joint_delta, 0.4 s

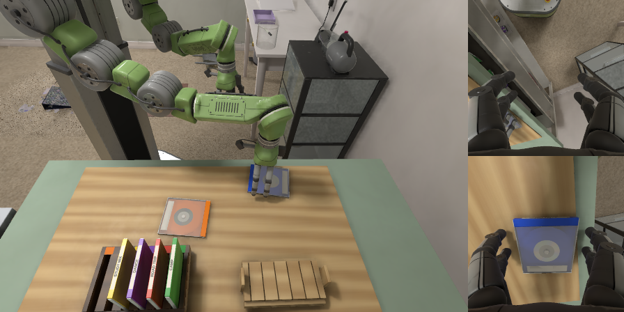R joints -13 39 20 39 42 -123 -55, 644 -69 38, 0 -1 -100, -34 94 0, 126, tips 18 -72 147, 18 71 146, -18 72 147, -18 -71 147. L joints -14 -47 96 63 50 -137 -25, 423 120 102, 10 1 -99, 0 100 1, 100, tips 18 59 147, 18 -58 147, -18 -59 147, -18 59 147. Torso joints 657. Base. Camera 770 -545 662, -29 60 -75, 88 47 4

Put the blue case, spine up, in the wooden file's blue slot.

R500512466490471550472500t500500500i500501500m500500500r500500500 L500500500500500500500501t500500500i500500500m500500500r500500500 B500500500
